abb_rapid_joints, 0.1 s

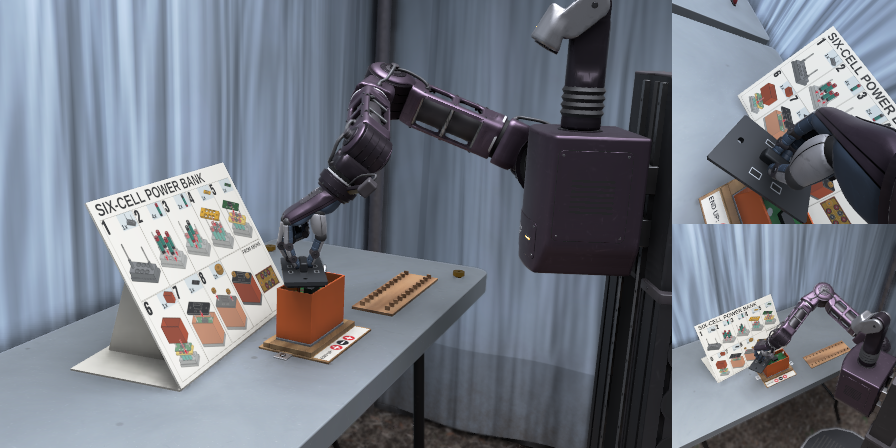R joints 113 11 -108 107 69 -70 95, 482 81 164, 0 0 -100, 99 15 0, 7, tips 13 28 104, 20 48 105, 6 48 105, -8 36 47, -18 35 42. Torso joints 574. Base. Camera 386 1247 505, 4 -97 -23, -100 -5 3
MoveAbsJ [112.6,11.2,-107.9,107.2,68.8,-70.2,94.6], vmax, fine, tool0;
g_MoveTo 6.9;
Set_thumb [13.3,28.4,104.3];
Set_index [19.8,47.5,105.4];
Set_middle [6.0,48.2,104.7];
Set_ring [-8.4,35.9,47.1];
Set_little [-18.3,35.3,42.4];
Set_torso [574.0];
Set_base [0.0,0.0,0.0];

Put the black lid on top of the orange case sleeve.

MoveAbsJ [118.5,10.6,-113.7,109.6,73.0,-71.1,105.9], vmax, fine, tool0;
g_MoveTo 0.0;
Set_thumb [16.4,46.3,97.3];
Set_index [17.9,37.7,101.5];
Set_middle [4.8,40.9,101.1];
Set_ring [-8.6,35.3,47.0];
Set_little [-18.0,35.3,42.3];
Set_base [0.0,-0.1,0.0];
